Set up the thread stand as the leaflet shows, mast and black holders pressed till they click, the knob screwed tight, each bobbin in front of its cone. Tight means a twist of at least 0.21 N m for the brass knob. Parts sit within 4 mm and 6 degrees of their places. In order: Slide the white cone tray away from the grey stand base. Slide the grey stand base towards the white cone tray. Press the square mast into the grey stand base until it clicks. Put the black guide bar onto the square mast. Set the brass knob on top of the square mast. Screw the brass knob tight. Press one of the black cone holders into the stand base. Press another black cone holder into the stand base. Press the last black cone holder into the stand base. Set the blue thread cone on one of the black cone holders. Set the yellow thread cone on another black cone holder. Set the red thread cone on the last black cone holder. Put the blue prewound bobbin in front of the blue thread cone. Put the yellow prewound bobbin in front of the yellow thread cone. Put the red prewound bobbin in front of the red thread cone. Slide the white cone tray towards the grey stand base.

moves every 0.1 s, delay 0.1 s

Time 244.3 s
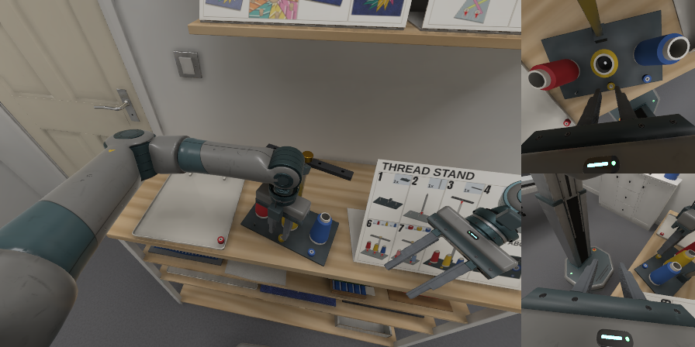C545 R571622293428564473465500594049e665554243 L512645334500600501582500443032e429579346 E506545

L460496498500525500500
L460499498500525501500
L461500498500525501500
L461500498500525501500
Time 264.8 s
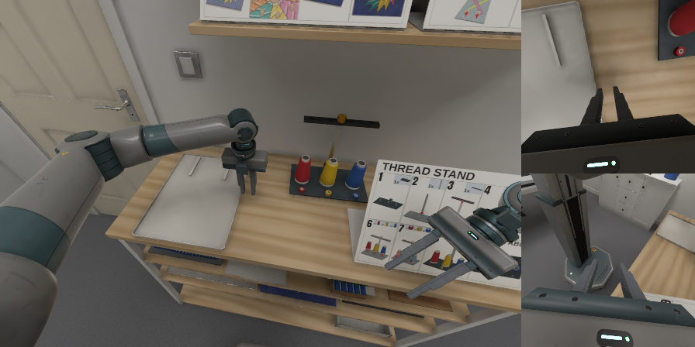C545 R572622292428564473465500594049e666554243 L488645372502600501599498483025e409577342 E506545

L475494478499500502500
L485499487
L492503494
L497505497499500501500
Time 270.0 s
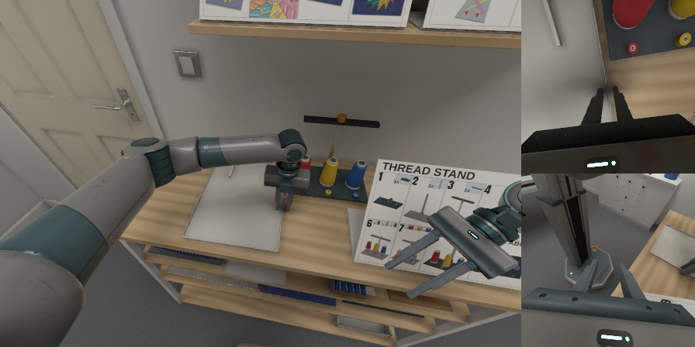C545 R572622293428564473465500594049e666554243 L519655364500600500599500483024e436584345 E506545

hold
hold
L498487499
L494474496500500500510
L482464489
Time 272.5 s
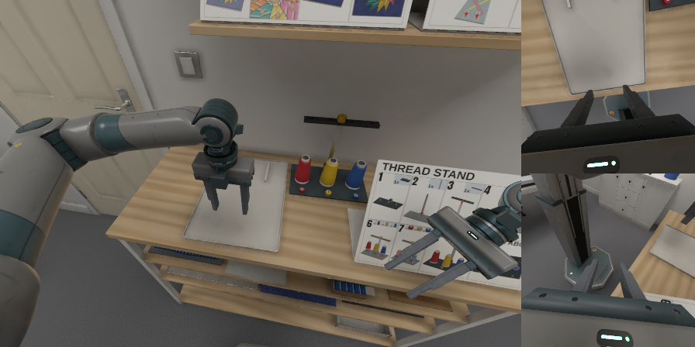C545 R572622293428564473465500594049e666554243 L480623340500600500599500483071e396568339 E506545

hold
hold
hold
hold
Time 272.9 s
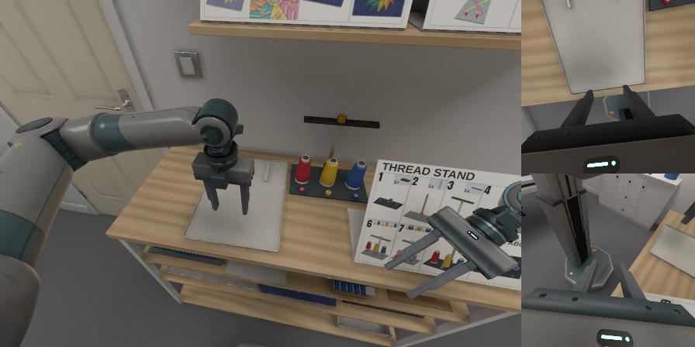C545 R572622293428564473465500594049e666554243 L480623340500600500599500483071e396568339 E506545

done
